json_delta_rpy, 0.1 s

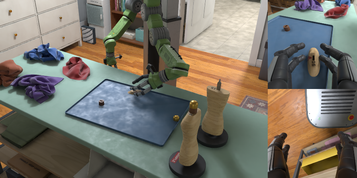R 179 -182 549, 0 0 -100, 0 100 0, 126, tips 18 -74 147, 18 74 147, -18 74 147, -18 -74 147. L 349 456 818, 65 -57 -50, -66 -76 0, 38, tips 18 27 147, 18 -27 147, -18 -27 147, -18 27 147. Base. Camera 1021 1604 1627, -43 -74 -52, -86 51 -1

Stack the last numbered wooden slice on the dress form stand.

{"left": {"position": {"x": -0.8, "y": -0.8, "z": -0.7}}}
